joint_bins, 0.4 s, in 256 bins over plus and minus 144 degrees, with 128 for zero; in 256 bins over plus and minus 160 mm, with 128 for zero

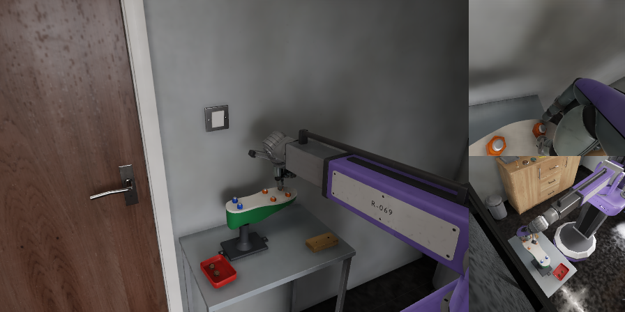R joints -1 86 140 -32 -66 62, 748 -70 210, 0 0 -100, 60 -80 0, 4, tips 9 31 121, 16 68 123, 7 32 71, -7 28 66, -17 31 57. Torso joints 694. Base. Camera -53 488 755, 83 -39 -41, -43 -90 -2

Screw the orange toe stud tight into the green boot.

128 129 127 128 128 128 41 131 126 128 128 129 127 128 130 137 128 130 135 127 129 137 128 128 128 128
